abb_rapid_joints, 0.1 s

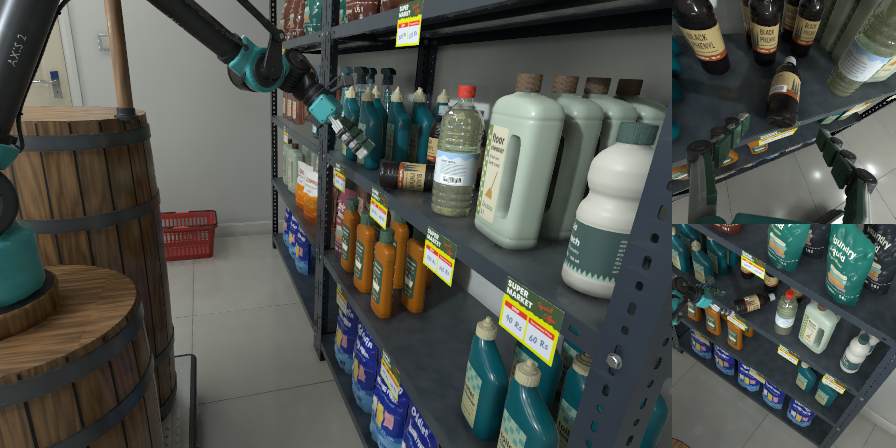R joints -119 27 122 -44 67 -111, -2 685 961, 37 65 -66, 86 -50 -1, 96. Camera 937 311 1130, -89 29 -34, 29 95 4
MoveAbsJ [-118.8,26.7,121.5,-43.9,67.0,-111.5], vmax, fine, tool0;
g_MoveTo 95.5;

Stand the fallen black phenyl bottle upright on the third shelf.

MoveAbsJ [-118.7,27.7,121.5,-43.6,67.0,-112.4], vmax, fine, tool0;
